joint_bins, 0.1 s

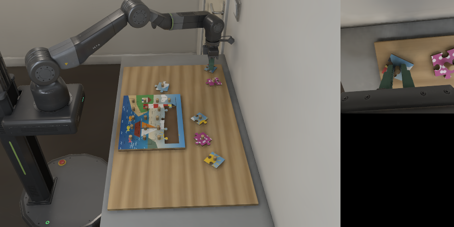R joints -24 78 21 -1 80 24, 787 244 33, 2 0 -100, -1 -100 0, 17. Torso joints 506. Base. Camera 522 -1129 975, 3 74 -67, 100 -5 -1

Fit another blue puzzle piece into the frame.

128 128 128 128 128 128 0 128 128 128 128
